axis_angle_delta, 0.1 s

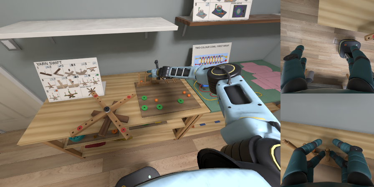R 744 -343 126, 84 6 -54, 7 -100 0, 25, tips 19 -21 131, 19 21 131, -19 12 132, -19 -11 132. L 430 517 282, 0 0 -100, 0 -100 0, 112, tips 19 66 131, 19 -66 131, -19 -66 131, -19 66 131. Base. Head -19 46. Camera 129 -26 593, 65 -23 -73, -33 -94 0

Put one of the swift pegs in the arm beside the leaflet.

right position: 0.0 0.0 1.8; gripper: 2.5; thumb: 0.0 0.0 0.0; middle: 0.0 -1.4 -0.6; ring: 0.0 1.3 -0.5
left position: 0.0 0.0 0.0
base: 0.0 0.0 0.0
head: -0.1 0.0
